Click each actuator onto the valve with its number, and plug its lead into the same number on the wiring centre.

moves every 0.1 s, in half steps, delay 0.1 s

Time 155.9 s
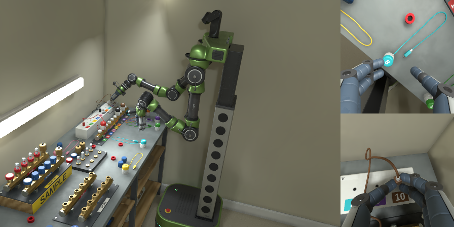C525 R410759841441576527532491594003t500491644i512513646m488510647e530725816 L474752718500600500457500590049t500534645i512468646m488467646e556739693

hold
hold
R502500502498500502500
R504502502496500506500
R506506504494500508500
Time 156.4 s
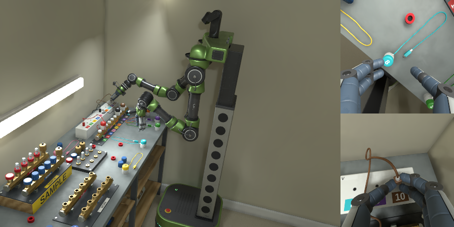C525 R410759841441576527532491594003t500491644i512513646m488510647e530725816 L474752718500600500457500590049t500534645i512468646m488467646e556739693

R506508502494500508500
R504510502
R502514500498500504500
R500516500
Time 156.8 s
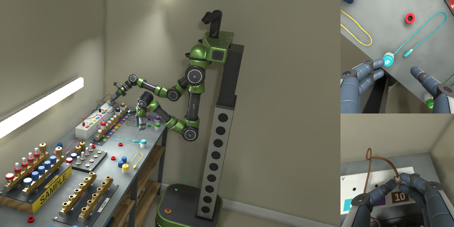C525 R410760841438575525532495595003t500491644i512513646m488510647e532726816 L474752718500600500457500590049t500534645i512468646m488467646e556739693

R500518500
Rt500521490i500472484m500493497
Rt500524487i500469482m500490495
Rt500528484i500467480m500488493
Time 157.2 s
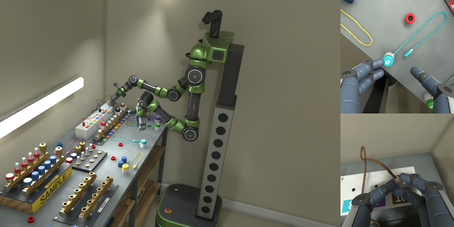C525 R410761841437574525532496595000t500491644i512512646m488496640e532726816 L474752717500600500457500590049t500534645i512468646m488467646e556739693

Rt500529482i500466479m500486491
hold
Rt500529482
hold
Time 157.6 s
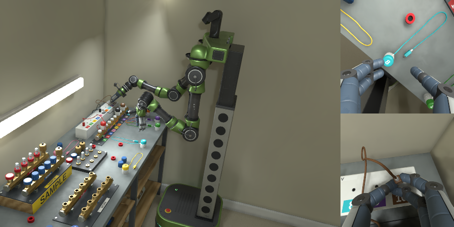C525 R410762841437574525532496595000t500492644i512512645m488495640e532726816 L474752717500600500457500590049t500534645i512468646m488467646e556739693

hold
R502504502
R502494502
R502486500500500500500
R500480500
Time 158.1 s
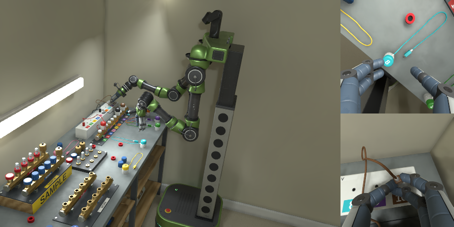C525 R410761841437574525532496595000t500492644i512512646m488495640e532726816 L474752718500600500457500590049t500534645i512468646m488467646e556739693

R502478498t500527484i500467480m500489493
Rt500522489i500470483m500493496
Rt500516493i500474486m500497498
Rt500511496i500479490m500501500
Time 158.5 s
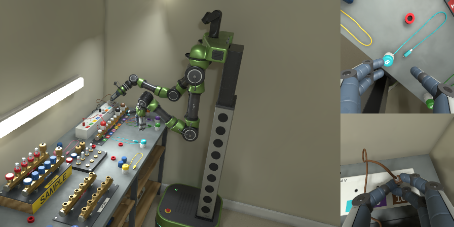C525 R410759841437574525532496595000t500491644i512512646m488495640e532726816 L474752718500600500457500590049t500534645i512468646m488467646e556739693

R500498500t500511496i500481491m500501501
hold
hold
hold
